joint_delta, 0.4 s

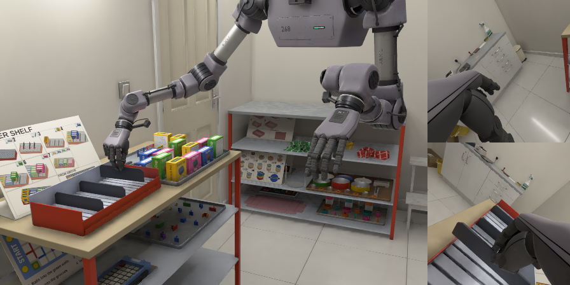R joints 6 39 68 75 -52 -58, 463 -507 116, 6 4 -100, 87 48 8, 0, tips 15 39 124, 21 53 125, 5 51 125, -12 42 56, -28 39 51. L joints -13 3 133 2 -82 2, 380 280 268, 0 0 -100, -100 0 0, 96, tips 15 12 123, 26 -105 124, 5 -106 125, -16 -106 122, -40 -102 103. Torso joints 737. Base. Camera 1187 748 558, -67 -70 -25, -72 69 -1

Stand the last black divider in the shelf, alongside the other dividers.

R508493489469518476500t502515494i499492497m500492495r500500500l500500500 L500501500500500501500 B500500500
